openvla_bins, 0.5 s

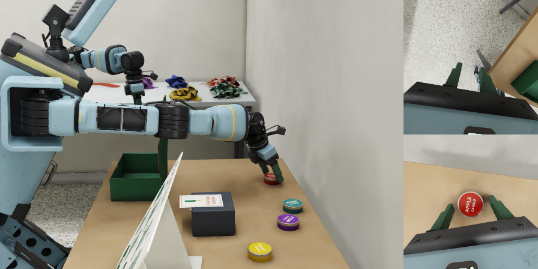R 237 133 1513, 41 81 42, 40 25 -88, 81. L -255 -91 1828, 8 95 30, 32 26 -91, 40. Base. Camera 582, -1 -96 -28

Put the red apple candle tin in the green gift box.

129 135 130 127 128 127 94 128 128 128 128 128 128 93 128 128 128
